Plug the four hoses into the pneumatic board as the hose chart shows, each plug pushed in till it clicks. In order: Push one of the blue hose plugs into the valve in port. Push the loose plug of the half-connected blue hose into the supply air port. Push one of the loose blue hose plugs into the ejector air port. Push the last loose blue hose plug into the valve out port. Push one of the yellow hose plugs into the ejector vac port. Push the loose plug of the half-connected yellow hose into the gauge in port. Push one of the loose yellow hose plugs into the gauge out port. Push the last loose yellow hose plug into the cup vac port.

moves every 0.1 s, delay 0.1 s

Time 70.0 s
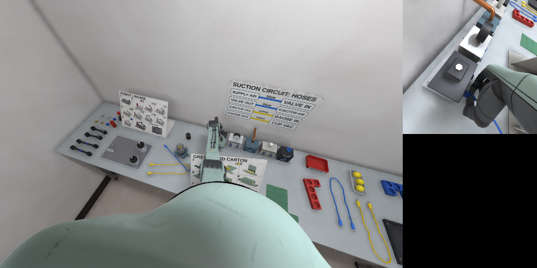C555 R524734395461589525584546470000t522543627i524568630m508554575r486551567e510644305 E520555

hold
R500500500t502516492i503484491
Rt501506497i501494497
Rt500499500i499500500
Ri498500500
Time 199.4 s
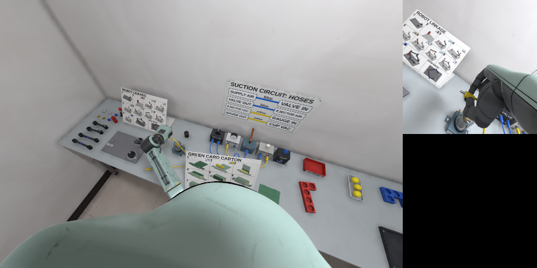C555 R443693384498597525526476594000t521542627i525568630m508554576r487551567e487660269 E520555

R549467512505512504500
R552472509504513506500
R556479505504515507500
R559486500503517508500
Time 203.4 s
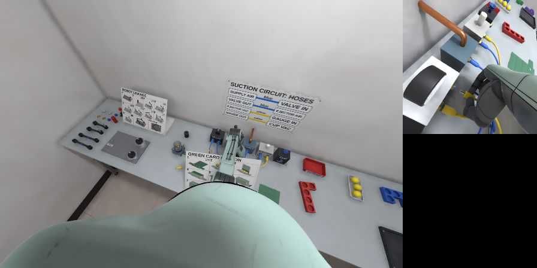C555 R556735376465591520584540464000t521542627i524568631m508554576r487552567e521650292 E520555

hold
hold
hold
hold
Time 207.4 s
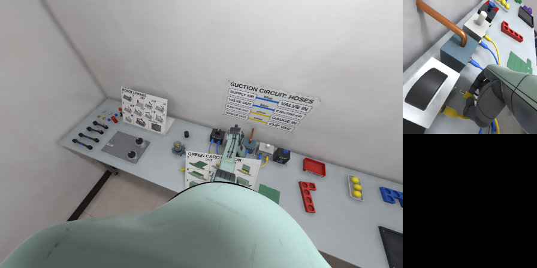C555 R556735377464592519583540461000t521542627i524568631m508554576r487552567e522648295 E520555

R501499504498503501500
hold
hold
hold
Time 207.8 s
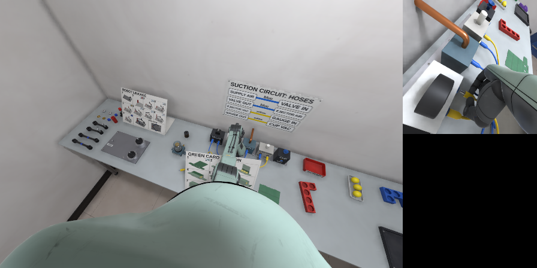C555 R556735378464592517580540456000t521542627i524568631m508554576r487552567e523645300 E520555

hold
hold
hold
R501500501
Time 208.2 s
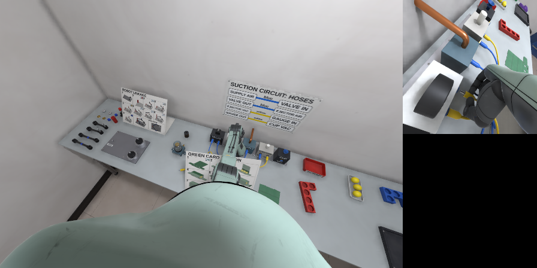C555 R556735378464592517580540456000t521542627i524568631m508554576r487552567e523645300 E520555

R501499502
R501499503499500500500
R501500503
R501500504
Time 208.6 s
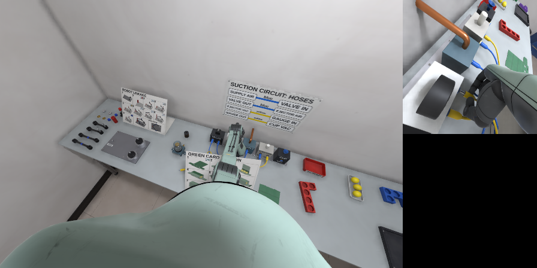C555 R557735379464592517580540456000t521542627i524568631m508554576r487552567e524644301 E520555

R502500504
R502500504
R502500504
R501500504
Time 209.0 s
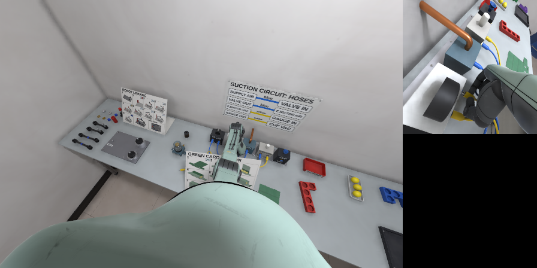C555 R557735380464592516580540456000t521542627i524568631m508554576r487552567e525642304 E520555

hold
hold
hold
hold
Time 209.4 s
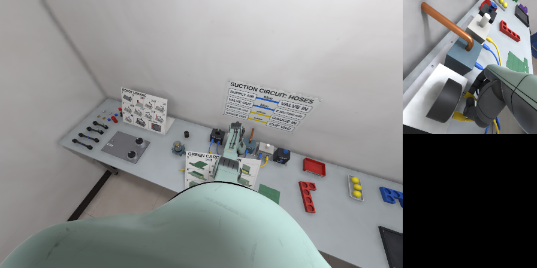C555 R558735381464592516580540456000t521542627i524568631m508554576r487552567e525641305 E520555

R501500503
R502500506
R503500507
R503499509
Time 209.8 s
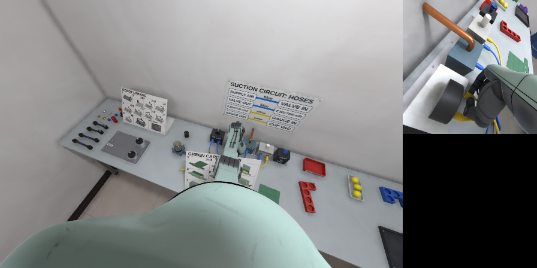C554 R558735382464592516580540456000t520542627i524568631m508554576r487552567e525640306 E520555

R503499510
R503499510
R503499510
R503499509
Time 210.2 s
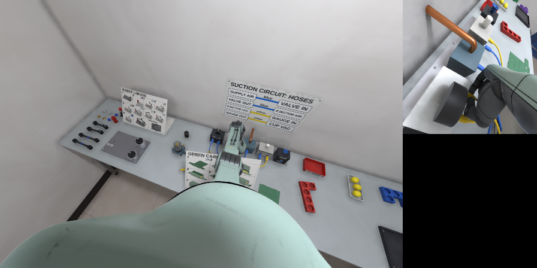C554 R559735384464592516580540455000t519543627i524568631m508554576r487552567e527637310 E520555

R503499509
R503499510
hold
R502499509
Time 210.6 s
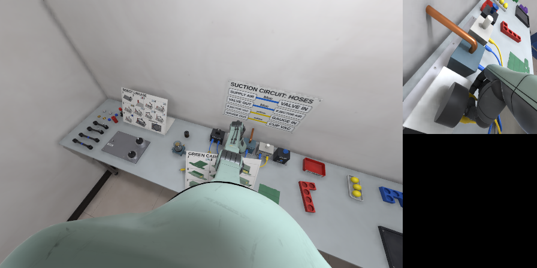C554 R559735384464592516580539455000t518543627i524568631m508554576r487552567e527636311 E520555

R501499505501499500500
R500499502
R499499500
R498499498
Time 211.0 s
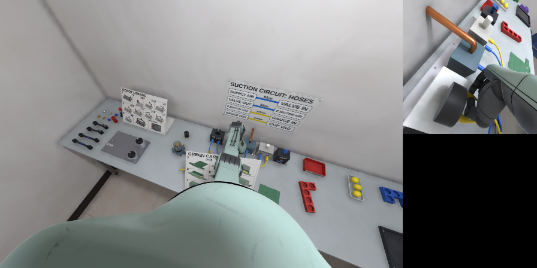C555 R559735383464592517580540456000t519542627i524568631m508554576r487552567e526638308 E520555

hold
R499500498
hold
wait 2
R499500499
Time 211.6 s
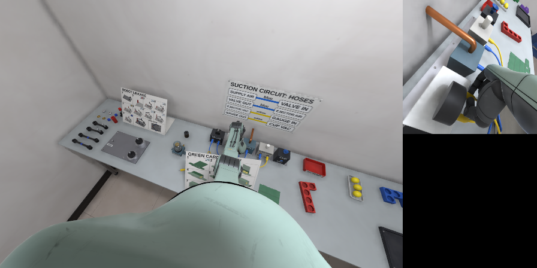C555 R558734382464592517581540456000t520542627i524568631m508554576r487552567e526639306 E520555

Rt503517491i504482489
Rt501506498i501493497
Rt500499500i500499500
Ri500501500
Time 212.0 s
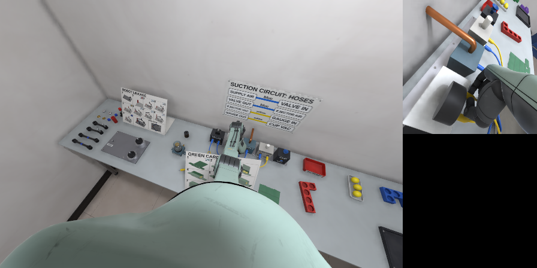C555 R558734383464592517581540456000t520542628i524568631m508554576r487552567e526639307 E520555

R499501499
Rt500500499i500501499
Rt500497499i500502499
Rt501493500i499508499m500499504r500499503
R500500500t502492501i499509499m500499508r500499506
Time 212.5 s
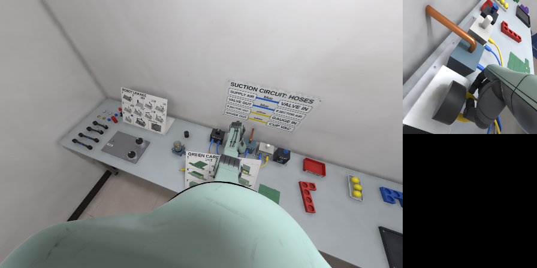C555 R558735382464592516581540456005t520539627i524571631m508554576r487552567e526639307 E520555

Rt501496502i499505500m500498509r500499506
Rt501500501m500500507r500499507
Rt500503500m500500505r500499506
Rt500502500i500499500m500501504r500498505
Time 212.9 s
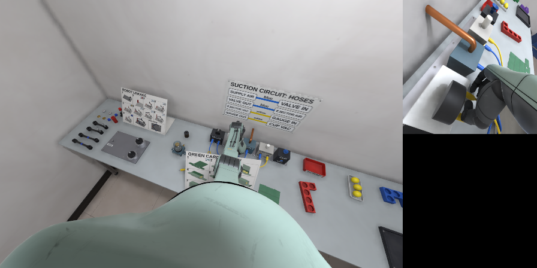C555 R558735382464592517581540456012t522534629i523578631m508552586r487550576e526639307 E520555

hold
hold
R503489495
R505478491501500499500
